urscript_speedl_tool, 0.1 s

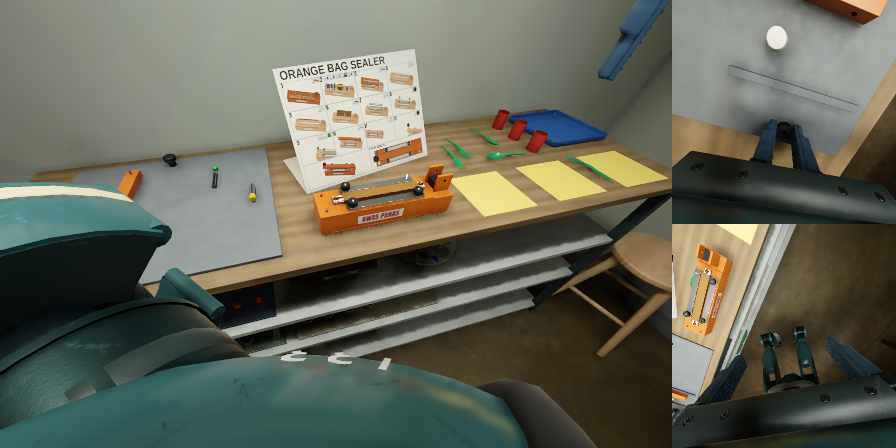R 270 54 198, 0 100 0, 82 0 -57, 110. L -632 411 284, -1 100 0, 33 0 -95, 21. Base. Head 34 46. Camera 438, 0 72 70, 100 0 0

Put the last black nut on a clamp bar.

speedl(in_tool([0.000, 0.000, 0.000, 0.00, 0.00, 0.00]), a=5) # right
rq_move(0) # right
speedl(in_tool([0.000, 0.000, -0.161, 0.00, 0.00, 0.00]), a=5) # left
rq_move(254) # left
set_base([0.000, 0.000, 0.00])
set_head([0.00, 0.00])
